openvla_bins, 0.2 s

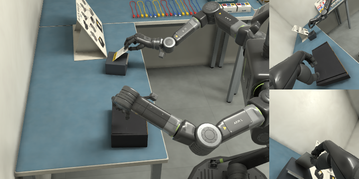R -41 -223 1872, -82 38 43, -56 -67 -48, 0, tips 15 42 123, 23 53 125, 6 53 124, -9 41 57, -21 40 52. L -35 100 1436, -3 73 69, 18 68 -71, 24, tips 15 -27 124, 24 -67 125, 6 -67 125, -10 -40 66, -22 -39 60. Base. Camera 1175, 1 -77 -64

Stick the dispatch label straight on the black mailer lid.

131 116 111 128 128 128 0 128 128 128 128 128 128 128 128 128 127 129 128 128 129 127 128 128 128 128 128 128 65 128 128 128 128 128 128 128 128 128 128 128 128 128 128 128 128 128 128
